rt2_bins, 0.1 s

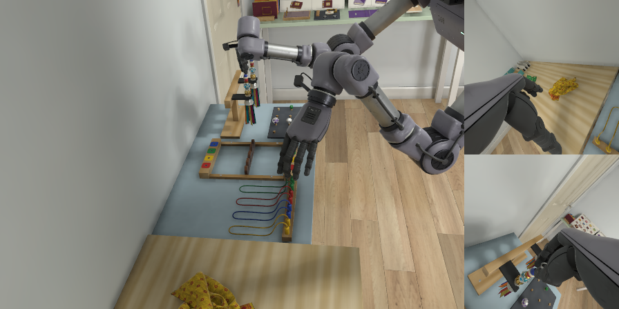R 623 -397 276, -3 -8 -100, 9 -99 7, 3, tips 13 36 124, 21 51 124, 5 57 125, -12 43 56, -28 40 51. L 560 266 330, 9 0 -100, -67 -74 -7, 96, tips 15 12 123, 26 -105 124, 5 -106 125, -16 -106 122, -40 -102 103. Base. Camera 711 1066 934, 0 -82 -58, -99 8 -11

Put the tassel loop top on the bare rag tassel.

0 128 128 128 128 128 101 255 128 128 128 128 128 128 128 128 128 128 128 128 128 128 128 128 128 128 128 128 128 0 128 128 128 128 128 128 128 128 128 128 128 128 128 128 128 128 128 128
